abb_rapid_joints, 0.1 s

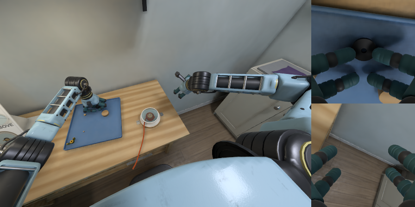R joints 108 84 -123 132 -139 63 -57, 482 -337 111, 62 -16 -76, 34 -82 45, 66, tips 19 -41 126, 19 41 125, -19 41 125, -19 -41 126. L joints 58 17 -51 55 -130 92 -65, 593 179 -1, 1 0 -100, -2 -100 0, 18, tips 19 18 108, 19 -16 108, -19 -12 106, -19 13 106. Torso joints 661. Base. Camera 122 -28 553, 56 -22 -80, -36 -93 0
T_ROB_R: MoveAbsJ [108.3,83.6,-123.5,132.1,-139.1,63.2,-57.1], vmax, fine, tool0;
T_ROB_R: g_MoveTo 65.9;
T_ROB_R: Set_thumb [18.5,-41.5,125.6];
T_ROB_R: Set_index [18.6,40.6,125.4];
T_ROB_R: Set_middle [-18.6,41.4,125.3];
T_ROB_R: Set_ring [-18.6,-41.5,125.6];
T_ROB_L: MoveAbsJ [58.3,17.3,-51.3,55.4,-130.4,92.4,-64.6], vmax, fine, tool0;
T_ROB_L: g_MoveTo 17.9;
T_ROB_L: Set_thumb [18.6,17.7,107.7];
T_ROB_L: Set_index [18.6,-16.4,107.7];
T_ROB_L: Set_middle [-18.6,-12.5,106.2];
T_ROB_L: Set_ring [-18.6,13.0,106.2];
Set_torso [661.1];
Set_base [0.0,0.0,0.0];

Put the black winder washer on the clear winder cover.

T_ROB_R: MoveAbsJ [108.4,83.5,-123.4,132.1,-139.0,63.2,-57.1], vmax, fine, tool0;
T_ROB_R: g_MoveTo 66.1;
T_ROB_R: Set_thumb [18.5,-41.9,125.3];
T_ROB_R: Set_index [18.6,41.6,125.5];
T_ROB_R: Set_middle [-18.6,41.9,125.6];
T_ROB_R: Set_ring [-18.6,-41.9,125.5];
T_ROB_L: MoveAbsJ [58.3,17.2,-51.4,55.1,-130.4,92.4,-64.8], vmax, fine, tool0;
T_ROB_L: g_MoveTo 2.9;
T_ROB_L: Set_thumb [18.6,14.6,106.7];
T_ROB_L: Set_index [18.6,-9.4,104.8];
T_ROB_L: Set_middle [-18.6,-10.5,105.2];
T_ROB_L: Set_ring [-18.6,10.5,105.9];
Set_base [0.1,-0.1,0.0];
